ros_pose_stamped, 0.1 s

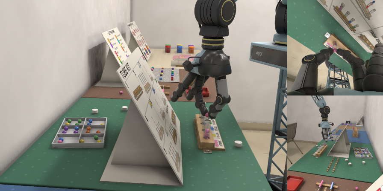R 584 265 112, -1 -1 -100, 25 -97 0, 8, tips 0 -17 176, 30 120 161, 0 14 178, -30 116 165. Base. Camera 1054 1055 402, -31 -91 -27, -95 32 1
pose: {position: {x: 0.5841, y: 0.2654, z: 0.1116}, orientation: {x: 0.992, y: 0.128, z: -0.003, w: 0.002}}
gripper: {position: 0.0079}
thumb: {thumb_x: 0.0000, thumb_y: -0.0170, thumb_z: 0.1760}
index: {index_x: 0.0303, index_y: 0.1200, index_z: 0.1613}
middle: {middle_x: 0.0000, middle_y: 0.0142, middle_z: 0.1779}
ring: {ring_x: -0.0303, ring_y: 0.1156, ring_z: 0.1646}
base: {forward: 0.0000, left: 0.0000, turn_left: 0.000}

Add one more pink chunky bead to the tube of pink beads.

pose: {position: {x: 0.5842, y: 0.2656, z: 0.1084}, orientation: {x: 0.992, y: 0.128, z: -0.003, w: 0.002}}
gripper: {position: 0.0000}
thumb: {thumb_x: 0.0000, thumb_y: -0.0146, thumb_z: 0.1746}
index: {index_x: 0.0303, index_y: 0.1205, index_z: 0.1610}
middle: {middle_x: 0.0000, middle_y: 0.0109, middle_z: 0.1767}
ring: {ring_x: -0.0303, ring_y: 0.1160, ring_z: 0.1642}
base: {forward: 0.0002, left: 0.0000, turn_left: 0.000}
